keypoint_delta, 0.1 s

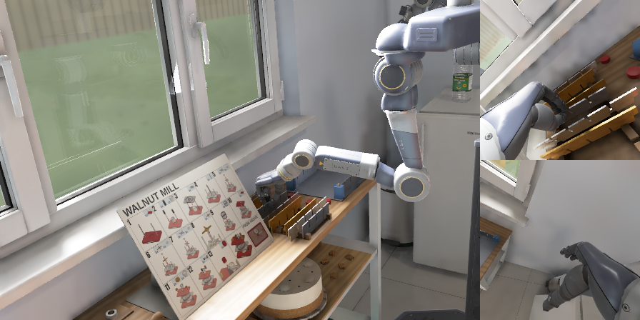R 580 284 1880, 0 100 0, -65 0 76, 96, tips 15 -12 123, 21 106 124, 4 106 125, -13 107 122, -28 104 102. L 28 636 1387, -14 98 10, 80 18 -57, 0, tips 15 -39 124, 24 -53 125, 6 -53 125, -10 -40 58, -22 -41 53. Base. Camera 706, -3 33 94, 99 10 0

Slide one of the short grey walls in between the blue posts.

R500500500500500500500500500 L500472500501501500501501500t501491497i499505498m500504498r500500499l500499498 B500500500
